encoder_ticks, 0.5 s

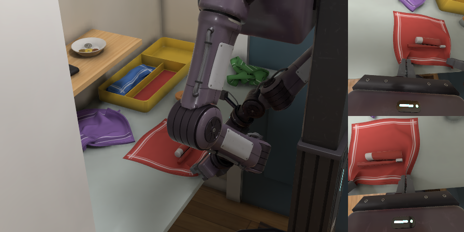R joints -35 6 -44 88 41 -17 9, 223 -44 17, 58 0 -82, 0 -100 -1, 2. L joints 3 36 -104 86 61 -26 56, 219 112 21, 69 -19 -70, -14 -98 13, 2. Torso joints 886. Base. Camera -323 1167 995, 42 -72 -55, -88 -48 -3
1645,2115,1546,3045,2518,1850,2145,2,2079,2463,865,3028,2740,1748,2681,2,886,0,0,2048

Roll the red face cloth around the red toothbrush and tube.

1649,2106,1543,3036,2521,1850,2142,4,2079,2463,865,3028,2739,1748,2682,4,886,0,0,2048
